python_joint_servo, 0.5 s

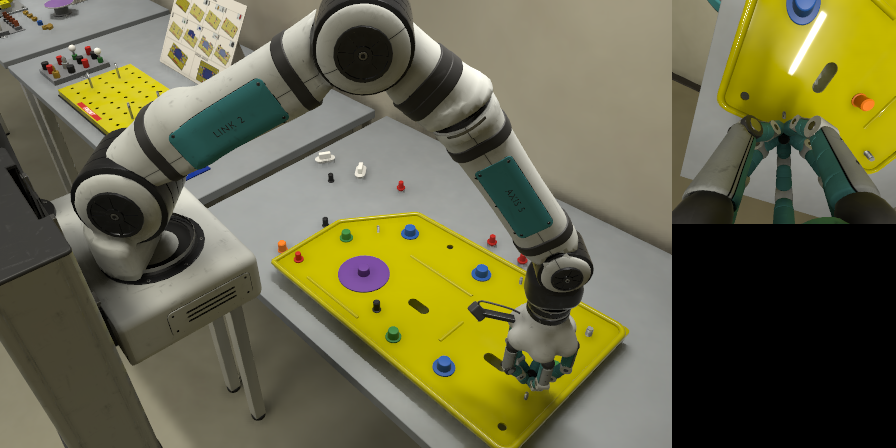R joints 41 51 95 0 33 -20, 478 -365 68, 0 0 -100, 93 -36 0, 8, tips 0 -12 146, 11 -4 145, 7 9 145, -7 10 145, -11 -4 145. Torso joints 875. Base. Camera -93 -666 885, 44 63 -64, 79 -61 -6
arm.servo_j([0.718, 0.898, 1.665, -0.002, 0.579, -0.342])
arm.gripper.move(0.008)
arm.move_thumb(0.000, -0.012, 0.146)
arm.move_index(0.011, -0.004, 0.145)
arm.move_middle(0.007, 0.009, 0.145)
arm.move_ring(-0.007, 0.010, 0.145)
arm.move_little(-0.011, -0.004, 0.145)
torso.move(0.875)
base.move(0.000, 0.000, 0.000)

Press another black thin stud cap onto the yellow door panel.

arm.servo_j([0.716, 0.968, 1.633, -0.002, 0.542, -0.341])
arm.gripper.move(0.000)
arm.move_thumb(0.000, 0.002, 0.137)
arm.move_index(-0.006, 0.002, 0.134)
arm.move_middle(-0.002, -0.006, 0.134)
arm.move_ring(0.002, -0.006, 0.134)
arm.move_little(0.005, 0.001, 0.135)
